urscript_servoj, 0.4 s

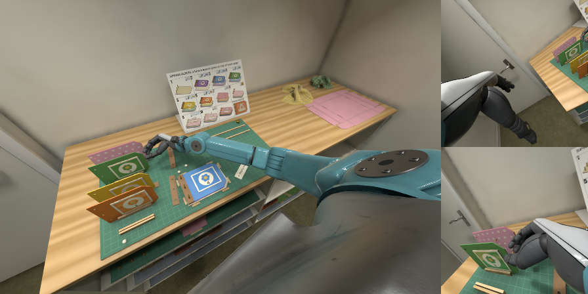R joints 41 28 -47 79 66 -20 49, 608 -61 109, 15 90 -42, 99 -15 2, 14, tips 15 32 124, 21 61 125, 4 61 125. L joints 0 88 51 121 93 -98 30, 361 416 413, 0 0 -100, -100 0 0, 96, tips 15 12 123, 21 -106 124, 4 -106 125. Torso joints 337. Base. Head -37 47. Camera 121 -48 573, 54 -41 -73, -60 -80 0
servoj([0.7184, 0.4817, -0.8157, 1.3849, 1.1498, -0.3434, 0.8563]) # right
rq_move(217) # right
set_thumb([0.015, 0.032, 0.124]) # right
set_index([0.021, 0.061, 0.125]) # right
set_middle([0.004, 0.061, 0.125]) # right
servoj([-0.0001, 1.5308, 0.8860, 2.1115, 1.6168, -1.7030, 0.5150]) # left
rq_move(0) # left
set_thumb([0.015, 0.012, 0.123]) # left
set_index([0.021, -0.106, 0.124]) # left
set_middle([0.004, -0.106, 0.125]) # left
set_torso([0.337])
set_base([0.000, 0.000, 0.0000])
set_head([-0.6442, 0.8213])

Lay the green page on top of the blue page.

servoj([0.7164, 0.4099, -0.8158, 1.3337, 1.0781, -0.3303, 0.8721]) # right
rq_move(216) # right
set_thumb([0.015, 0.031, 0.124]) # right
set_index([0.021, 0.062, 0.126]) # right
servoj([0.0000, 1.5300, 0.8862, 2.1113, 1.6165, -1.7035, 0.5142]) # left
